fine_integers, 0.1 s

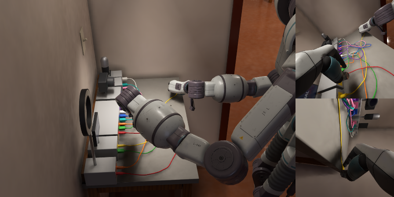R 526 -344 19, -6 -83 -55, 99 -14 10, 4, tips 21 41 153, 24 76 155, 9 54 93. L 668 113 129, 2 -8 -100, -35 93 -9, 7, tips 21 -39 153, 24 -78 155, 9 -55 93. Base. Camera 327 1274 1084, 19 -80 -57, -98 -21 -4
52590,-34442,1870,17630,14541,-8509,396,2132,4056,15320,2357,7574,15532,867,5411,9259,66803,11272,12927,-5584,30804,-1340,715,2098,-3855,15316,2366,-7765,15490,893,-5455,9264,0,0,0

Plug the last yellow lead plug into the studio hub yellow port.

51945,-34465,1822,17148,14979,-8092,306,2132,4158,15320,2352,7513,15530,866,5408,9267,66780,11243,12961,-5583,30798,-1332,714,2112,-3892,15313,2326,-7769,15490,893,-5454,9273,-2,-5,0
